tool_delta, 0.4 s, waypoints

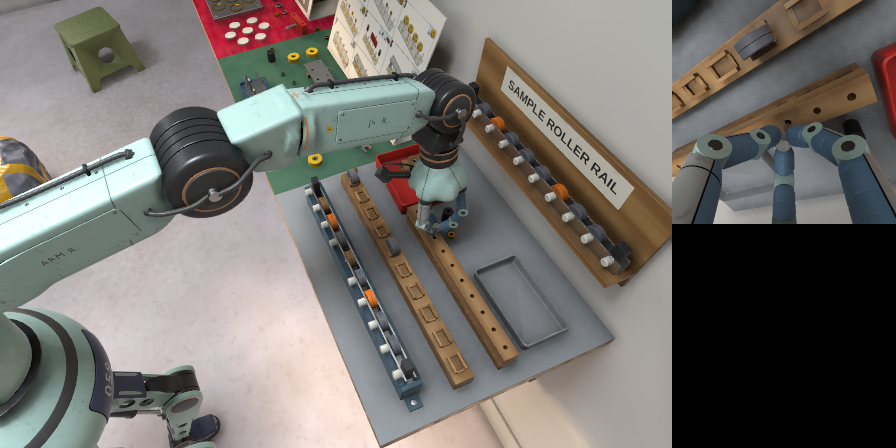R 145 694 488, 7 98 -18, 63 10 77, 8, tips 0 -12 146, 9 5 146, -11 7 146. Base. Camera 778, -4 81 58, 100 5 0

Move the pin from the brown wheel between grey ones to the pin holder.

R501501509500500500492t500511494i486493491m516491490 B500500500
